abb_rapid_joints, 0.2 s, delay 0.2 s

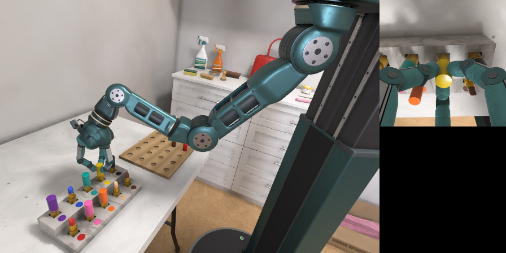R joints 10 32 83 23 -82 147, 600 -51 107, 1 0 -100, -89 -45 -1, 14, tips 0 -13 151, 13 8 151, -14 8 151. Torso joints 632. Base. Camera 422 490 551, -15 -88 -46, -99 11 12
MoveAbsJ [10.2,32.2,83.4,22.9,-81.9,146.8], vmax, fine, tool0;
g_MoveTo 13.6;
Set_thumb [0.0,-13.3,151.4];
Set_index [13.2,7.6,151.4];
Set_middle [-14.4,8.3,150.9];
Set_torso [631.7];
Set_base [0.0,0.0,0.0];

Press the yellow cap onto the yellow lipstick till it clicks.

MoveAbsJ [10.2,31.7,79.6,23.0,-78.3,145.3], vmax, fine, tool0;
g_MoveTo 14.9;
Set_thumb [0.0,11.0,135.8];
Set_index [-16.5,-9.4,127.9];
Set_middle [15.3,-8.9,128.4];
Set_base [0.1,0.0,0.0];
